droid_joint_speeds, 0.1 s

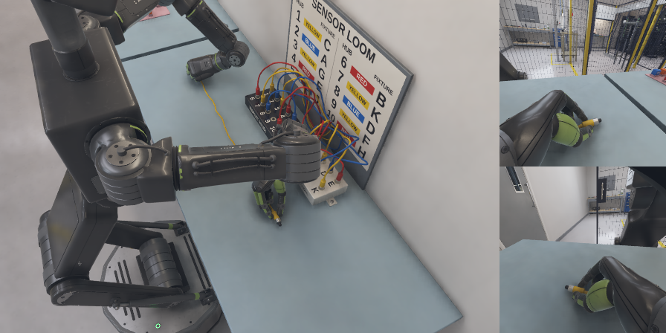R joints 87 18 -127 82 -65 105 74, 348 -240 12, -7 -67 -74, -100 2 8, 1, tips 19 34 125, 16 57 126, 6 44 69, -10 40 61, -21 39 55. L joints 93 38 -137 84 101 -102 -126, 357 421 12, -6 67 -74, 100 0 -8, 2, tips 20 -33 124, 16 -57 125, 7 -44 68, -9 -40 61, -21 -39 55. Torso joints 436. Base. Camera 69 -683 896, 26 55 -79, 91 -42 0

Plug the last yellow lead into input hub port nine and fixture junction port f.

[0.12, 0.05, 0.04, 0.14, 0.07, 0.06, 0.07, 1.00, 0.000, 0.000, 0.000, 0.000, 0.000, 0.000, 0.000, 0.000, 0.000, 0.000, 0.000, 0.000, 0.000, 0.000, 0.000, 0.13, 0.04, 0.03, 0.14, 0.02, -0.09, 0.08, 0.99, 0.000, 0.000, 0.000, 0.000, 0.000, 0.000, 0.000, -0.001, -0.014, 0.000, -0.005, -0.012, -0.001, -0.007, -0.010, 0.000, 0.000, 0.000, 0.00]
